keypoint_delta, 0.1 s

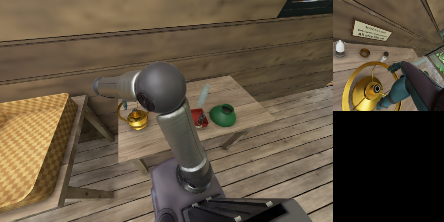R -211 507 465, 0 100 0, 56 0 83, 93, tips 15 -7 124, 24 100 126, 6 100 126, -10 40 66, -21 39 60. Base. Head -17 52. Camera 729, 0 79 62, 100 0 0

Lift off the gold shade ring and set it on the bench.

R501521497496499496503500503t500499500m500500500r500500500l500500500 B500500500 E500500
